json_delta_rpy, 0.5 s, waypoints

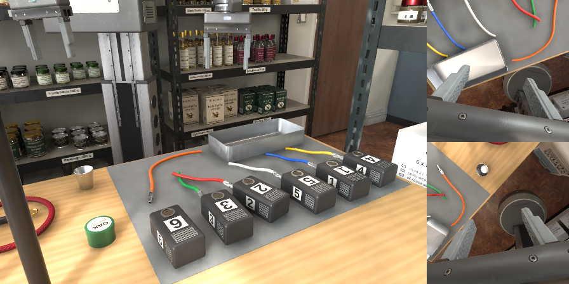R 516 110 303, -1 7 -100, 2 -100 -7, 71. L 382 485 262, 7 -2 -100, 4 -100 2, 84. Camera 1172 570 384, -91 -14 -39, -15 99 -2

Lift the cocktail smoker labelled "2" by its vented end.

{"right": {"position": {"x": -8.3, "y": 44.2, "z": -30.7}, "rotation": {"roll": 22.5, "pitch": 2.6, "yaw": 7.7}, "grip": 0.33}, "left": {"position": {"x": 48.6, "y": 63.3, "z": -71.5}, "rotation": {"roll": -9.4, "pitch": -18.4, "yaw": 19.4}}}
